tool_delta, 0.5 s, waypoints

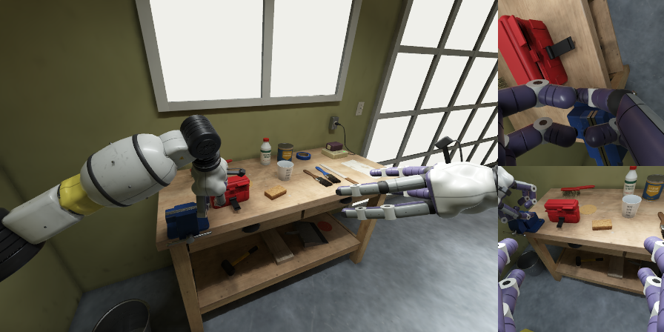R 344 308 467, -60 47 65, 77 11 63, 202, tips 29 -117 235, 29 116 235, -29 116 235, -29 -116 235. L -129 446 613, -1 90 44, 0 44 -90, 0, tips 0 0 235, 29 -18 173, -29 -18 173, -29 18 173. Camera 592, 0 44 90, 100 0 0

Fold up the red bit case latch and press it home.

R500500500500500500500 L517498517503502500500t500500500i500499501m500500500r500500500
